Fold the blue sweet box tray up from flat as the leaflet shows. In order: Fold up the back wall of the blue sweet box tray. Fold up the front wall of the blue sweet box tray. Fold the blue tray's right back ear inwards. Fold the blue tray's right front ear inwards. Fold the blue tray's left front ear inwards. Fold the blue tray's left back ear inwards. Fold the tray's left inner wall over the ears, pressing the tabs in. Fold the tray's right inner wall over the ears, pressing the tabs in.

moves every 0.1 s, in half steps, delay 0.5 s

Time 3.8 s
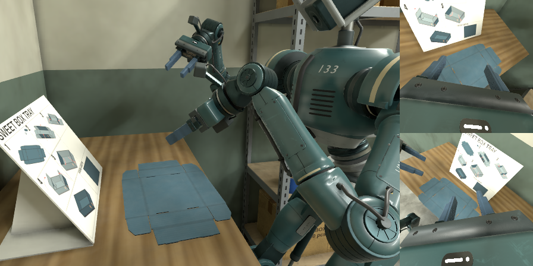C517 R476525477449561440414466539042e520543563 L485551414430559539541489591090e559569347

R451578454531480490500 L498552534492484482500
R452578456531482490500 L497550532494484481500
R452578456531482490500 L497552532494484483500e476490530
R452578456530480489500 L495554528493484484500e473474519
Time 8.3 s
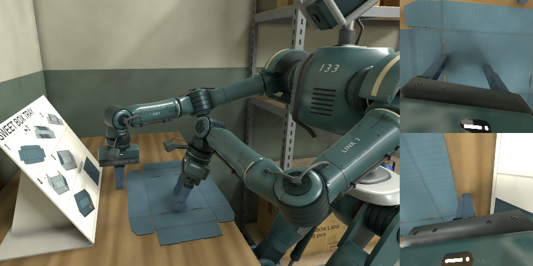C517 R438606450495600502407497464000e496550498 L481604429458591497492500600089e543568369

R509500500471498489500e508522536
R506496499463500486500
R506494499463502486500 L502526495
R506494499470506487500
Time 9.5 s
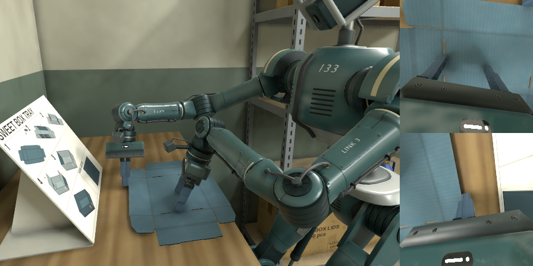C517 R442605451504595469404494472000e499558514 L482604429460591497493500600090e543568368

R557482514498498510500
R567496518498498510500
R573508520499498512500
R572508518498498514500
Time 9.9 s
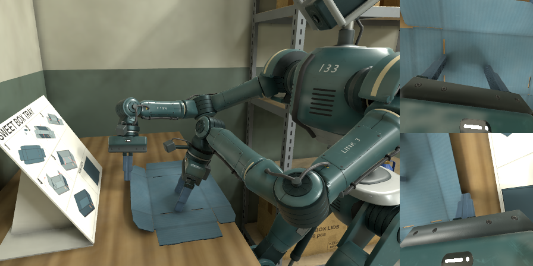C517 R444600451502592462404492475000e500559520 L482604429460591497493500600090e543568368

R572502518498498514500
R577500520505500506500 L505526498
R582502520514504496500 L510526498
R586506520519506489500 L518526501
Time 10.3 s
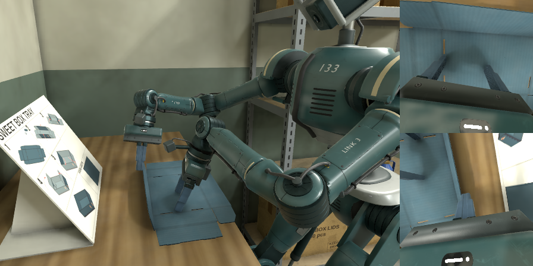C517 R453594454494591459405483476000e505561532 L482604429459591497493500600090e543568368

R589506523519506489500 L525526502
R592506524520506491500 L528526503
R594506523520506491500 L524524505
R591504522519506489500 L519508503
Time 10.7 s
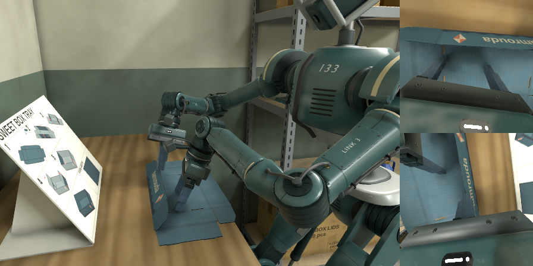C517 R470595458485590459407473475000e513562545 L482604429459591497493500600090e543568368

R589506523517506490500 L514492502
R589512523517506490500e505518491 L497482499500500496500
R584520521520506491500 L482478499499502498500
R557538514520506491500e498520481 L475494498499504498500
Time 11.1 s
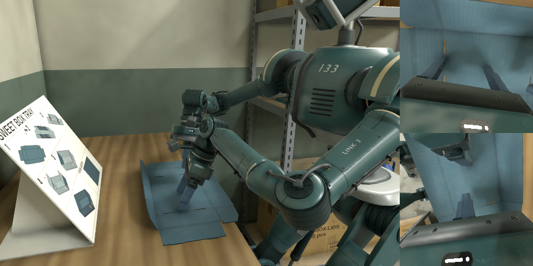C517 R486596462488595470405481476000e515561548 L484604429458591497492500600090e544569368

R524552505518506492500e489506481 L477514497502504499500
R505550502517506490500e487502475 L486530498
R502536499517504490500e482500475 L496536500
R500520500511504495500e487498482 L501526502
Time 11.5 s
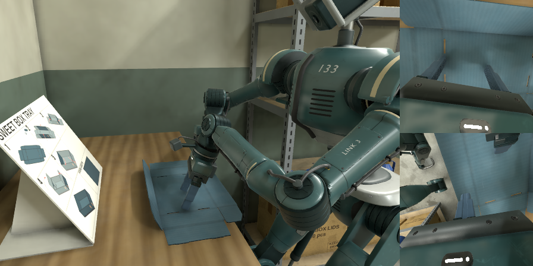C517 R508597468494599485403491479000e516563548 L486602430461592497491500600090e543568368

R497508499504502498500
hold
R497500499
hold
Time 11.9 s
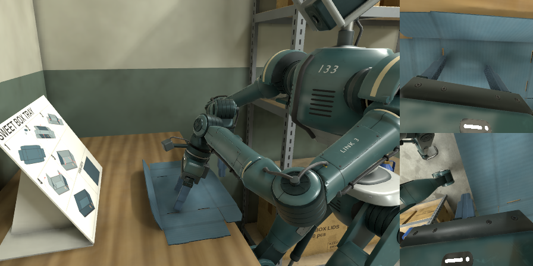C517 R516606470500600499401500483000e514566544 L482604429461592498493500600090e542568369

hold
hold
R496502500
hold
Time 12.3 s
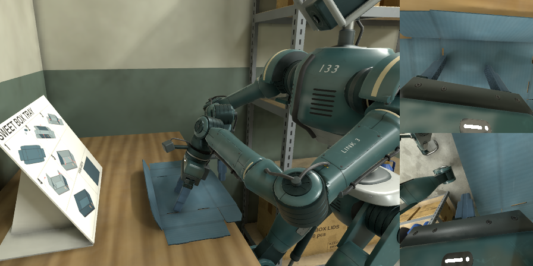C517 R516608470502600504401503485000e513565542 L482604429460592497493500600090e543568369

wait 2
R492498497
R488494492e489488494
R486494493
R487496495497502499500
R487496495485502496500 L501526502
R489494494471502493500
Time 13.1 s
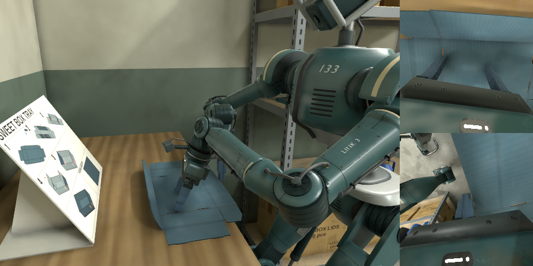C517 R516608470502600504401503485000e513565542 L482604429460592497493500600090e543568369

R491492495462500493500
R491492495460498494500
R489494496467492495500
R490494498475488498500
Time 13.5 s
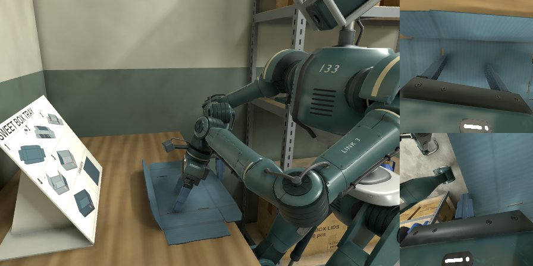C517 R514607469503600504401504485000e511564541 L482604429460591497493500600090e543568369

R490494498478488501500
R491494500479490503500
R487484499
R484474498494500505500
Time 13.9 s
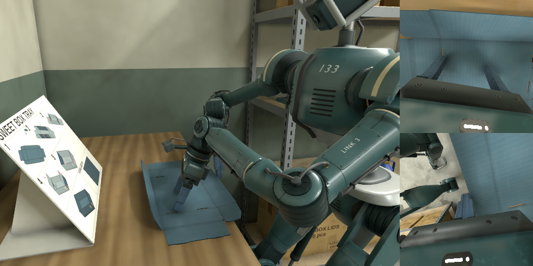C517 R514606469508599485401506484000e518560553 L481604429459591497493500600090e543568369

R474468496497502508500
R466468493497504508500
R451470489497514508500
R441478485498526505500
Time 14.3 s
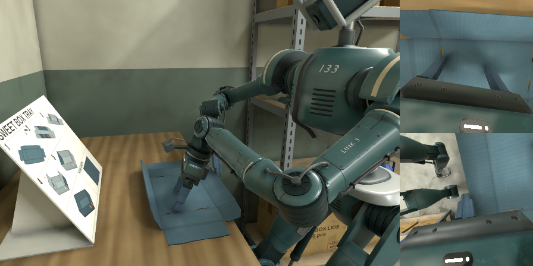C517 R513605469512594467403503475000e523557560 L481604429459591497493500600090e543568369

R429490484497532503500
R426500483496532502500
R426502481495532504500
R425496484494532505500
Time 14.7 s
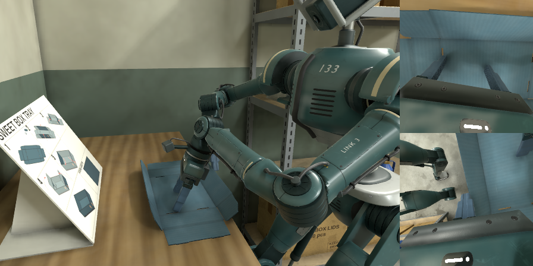C517 R510600468509593464403500474000e523555560 L481604429459591497492500600090e543568369

R431484494493534499500
R441476505494536492500
R443470515496536486500
R439468516495534485500
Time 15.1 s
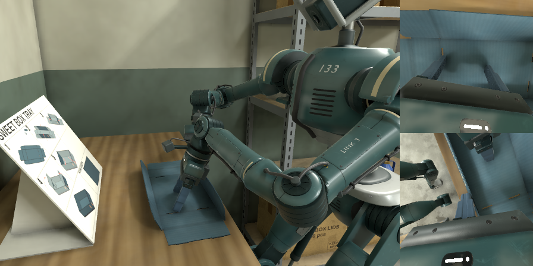C517 R497596464499592461400497494000e520556557 L481604429459591497492500600090e543568369

R433472517495534485500
R429478517495534485500
R427488518495534485500
R426494516495534485500
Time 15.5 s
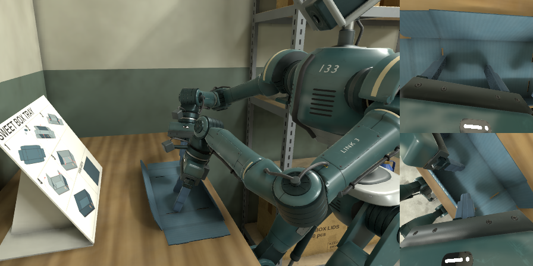C517 R485593463491591459401497515000e517557554 L481604429459591497492500600090e543568369

R425498514496534486500
R423500515496534486500
R423504515495536485500
R428508515495534485500
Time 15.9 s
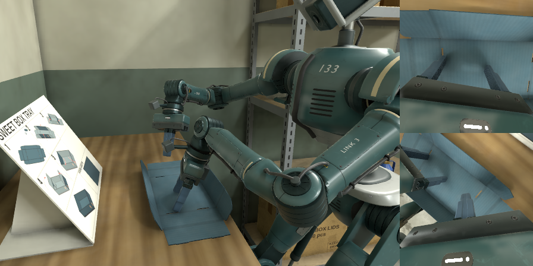C517 R470586467490590458410510542000e514555551 L481604429459591497492500600090e543568369

R439526515496534486500
R455548512496534486500
R481566506495536485500
R503570503496534486500
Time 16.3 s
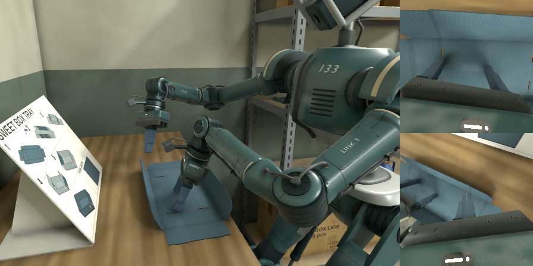C517 R456585469489590458423519560000e510555546 L481604429459591497492500600090e543568369

R513562501497528488500
R511544500498522490500
R506524499
hold
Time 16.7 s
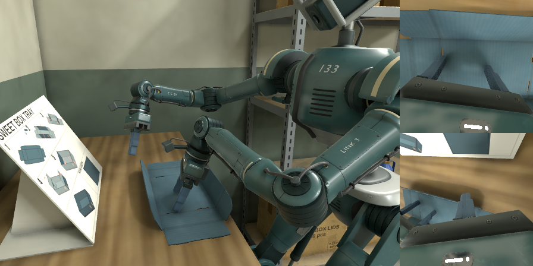C517 R443589472489590458443529577000e507555540 L481604429459591497492500600090e543568369

R498502501500500500500
hold
R502502504501500497500
R518502525504498489500
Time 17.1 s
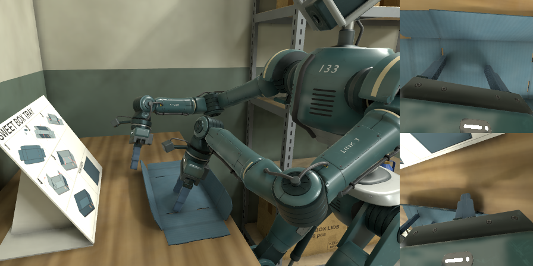C517 R444602473488590458466536587000e509560541 L481604429459591497492500600090e543568369

R537502543504498480500
R548500542503498483500
R553498524
R558486502500500500500
R562476481498500505500
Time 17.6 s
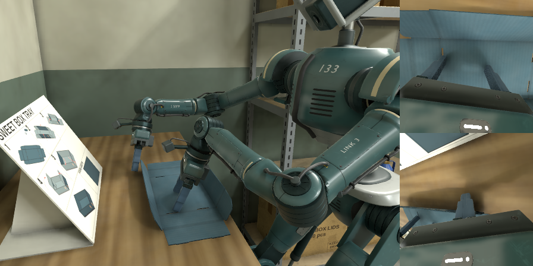C517 R444603473488590458468536587000e510561542 L481604429459591497492500600090e543568369

R556472453499500507500
R543478430498500505500
R522492418498500505500
R502506422498500505500
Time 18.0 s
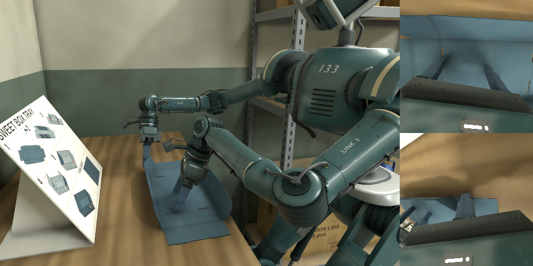C517 R454602481497592460470537588000e514559548 L481604429459591497492500600090e543568369

R485514432498498505500
R475520445498500505500
R475518465498500505500
R484510485498500505500
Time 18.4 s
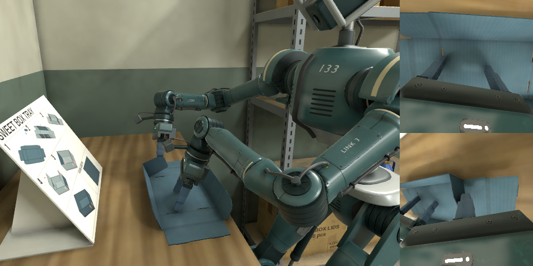C517 R464598474493591460469536588000e516559552 L481604429459591497492500600090e543568369

R511494515498500501500
R539482542500500496500
R561472562503500492500
R569468570502500490500
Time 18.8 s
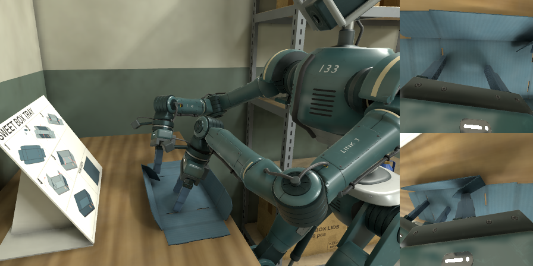C517 R464599459490590459467536587000e511563542 L481604429459591497492500600090e543568369

R573464575502500490500
R574466572502500490500
R576468571504500489500
R580474569504498489500
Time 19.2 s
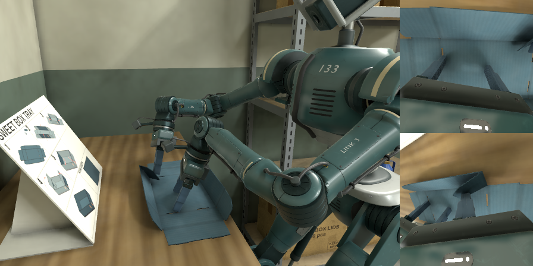C517 R466598460488590458467537587000e513562545 L481604429459591497492500600090e543568369

R586490560502498490500
R590510549502500490500
R579538534502500490500
R559560519502500490500
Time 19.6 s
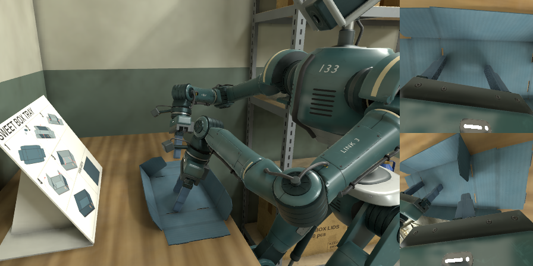C517 R479591473493591459469537588000e522554561 L481604429459591497492500600090e543568369

R523572503501500488500
R487570495502500490500
R449544503
R426516516501500497500
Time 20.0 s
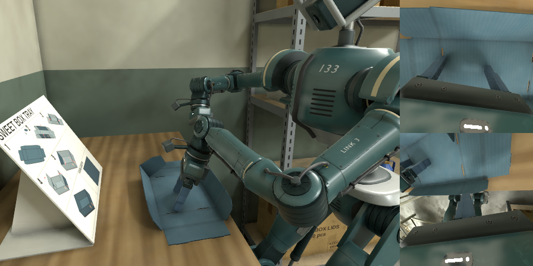C517 R499588488499592461472537588000e537538574 L481604429459591497492500600090e543568369

R426498511
R437494496500496500500
R444484473501484506500e458536466
R454474453499472512500
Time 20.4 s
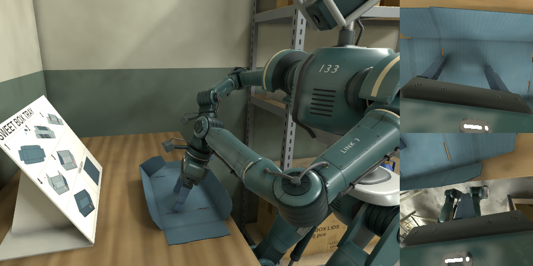C517 R506601490506592462474538589000e539539575 L481604429459591497492500600090e543568369

R475472430498466516500
R494478415498464516500
R516492418498464514500
R529504432498464514500
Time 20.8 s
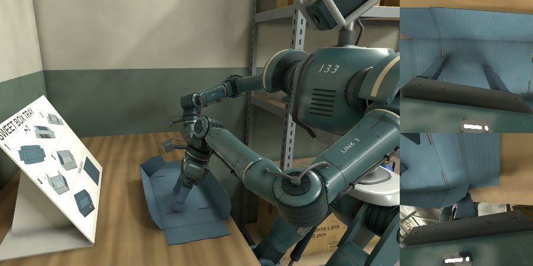C517 R492603491507592463474538589000e533547571 L481604429459591497492500600090e543568369

R537512450498464514500
R537516466498464514500
R530516480498464514500
R520512486495466513500
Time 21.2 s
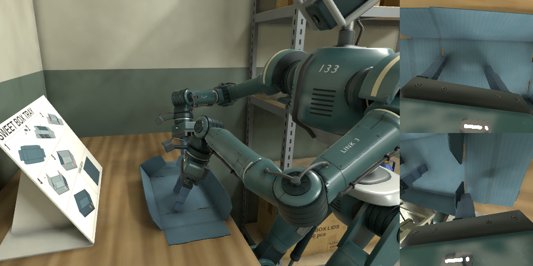C517 R486597478507593463451535580000e523555560 L481604429459591497492500600090e543568369

R509508485497466512500
R498504477498468510500
R491500465498470510500
R485498461498470510516 L506522499502502495484
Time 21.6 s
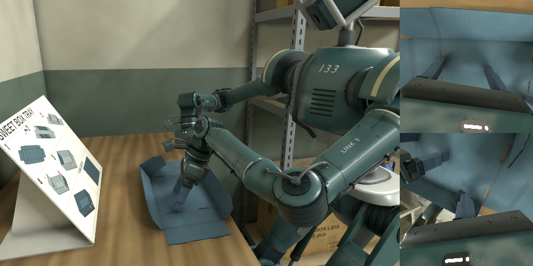C517 R492598467507593464431531565000e519559554 L481604429459591497492500600090e543568369

R474500466499470512500 L512494488507500492500
R464502474499470512531 L522462477514498487471
R459502483499468512500 L530424469518496487500
R459502488496470511529 L542410466518496487474
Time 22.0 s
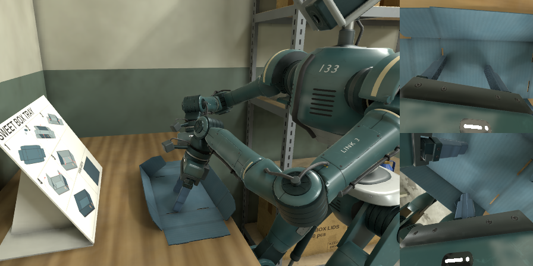C517 R496600463507593463412523542000e518561552 L481604429459591497492500600090e543568369

R458510490496470511500 L563426469518496487500
R463518490497470512527 L583450476517496488476e529486443
R476528495499470512500 L600476483517496488500e537482435
R490532498499470512530 L607492489517496488477e544488436
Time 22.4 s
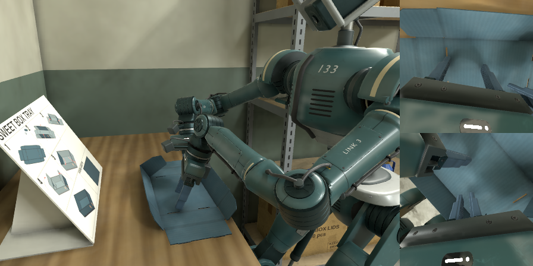C517 R491600456508593463404517521019e513563545 L483601427464593501492496600068e543567366

R498530501499468512500 L611504494517494488500e551506448
R500528500498472510500 L605514494516494486483
R500526500500482504500 L579542495518496485500
L548572498518496485500
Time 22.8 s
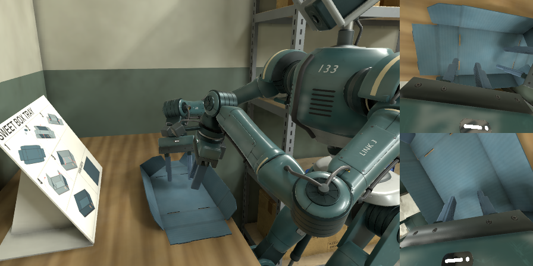C517 R483602454509592463401510501051e510563540 L494587421471595511488485598037e548564356

R500526504 L513580501517496488500
L494570501515496489500
L489542500509496491500
L494516501
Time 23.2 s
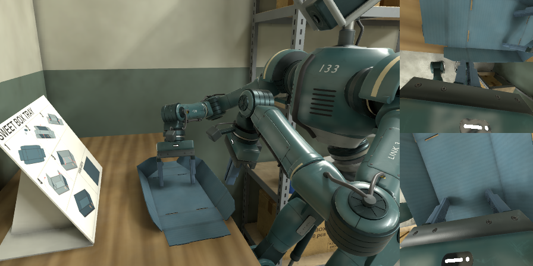C517 R481605453509592463403500477085e510563539 L518585419478595523483473595001e558564344

hold
hold
hold
hold
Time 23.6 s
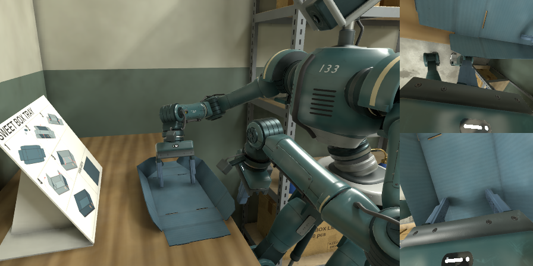C517 R481605452510592463403501474085e510563539 L524600419485593534477464590000e570572340

L496500500
hold
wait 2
L475502474500498500500
L452502452500496500500
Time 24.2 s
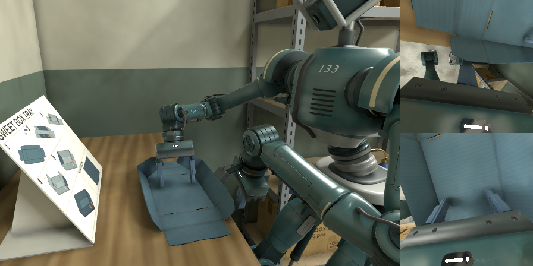C517 R481605452511592463403501474085e510563539 L523602419487593535476463590000e571572341

L440500450500496500500
L439502466
L435494492499498498500
L433482517
L437474546
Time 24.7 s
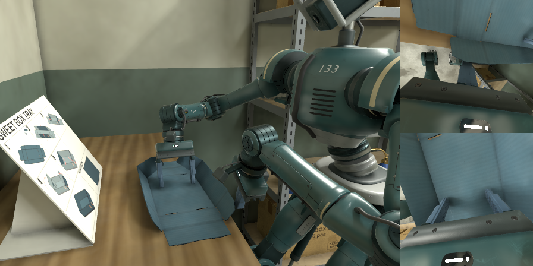C517 R481605452511592463403501474085e510563539 L522602417486593535475463589000e571572340

L451476566
R500526504 L470490575
L488504576
L505514566
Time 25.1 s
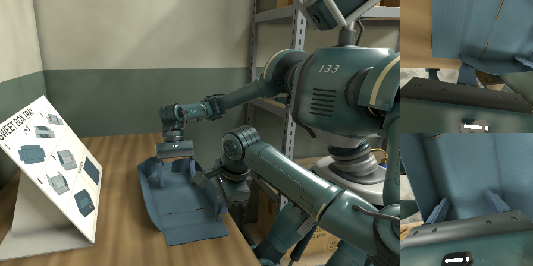C517 R481605452510592463403501474085e510563539 L511600410485593535474462589000e568569340

L511514550
L493502508499500503500
L464486468499500507500
L442472439499500507500
